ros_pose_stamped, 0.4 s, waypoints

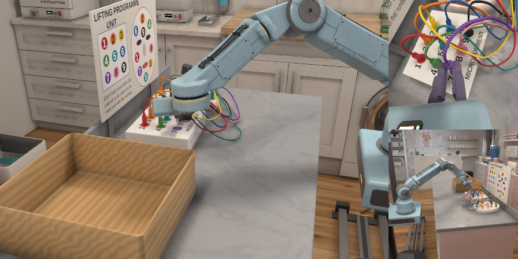R 677 190 116, 40 -72 -57, -87 -49 0, 11. Base. Camera 342 1142 554, 26 -86 -44, -96 -29 0
pose: {position: {x: 0.6771, y: 0.1897, z: 0.1160}, orientation: {x: 0.765, y: -0.447, z: 0.399, w: 0.235}}
gripper: {position: 0.0108}
base: {forward: 0.0000, left: 0.0000, turn_left: 0.000}

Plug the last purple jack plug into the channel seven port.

pose: {position: {x: 0.6775, y: 0.1895, z: 0.0923}, orientation: {x: 0.766, y: -0.447, z: 0.399, w: 0.235}}
gripper: {position: 0.0000}
